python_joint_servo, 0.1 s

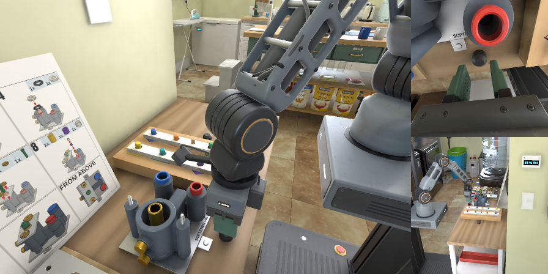R joints -49 34 109 0 37 49, 348 326 56, 0 -1 -100, 0 -100 1, 35. Torso joints 511. Base. Camera 302 573 380, 30 -79 -54, -93 -36 2
arm.servo_j([-0.848, 0.600, 1.904, -0.004, 0.644, 0.852])
arm.gripper.move(0.035)
torso.move(0.511)
base.move(0.000, 0.000, 0.000)

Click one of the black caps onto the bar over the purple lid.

arm.servo_j([-0.848, 0.615, 1.903, -0.003, 0.630, 0.851])
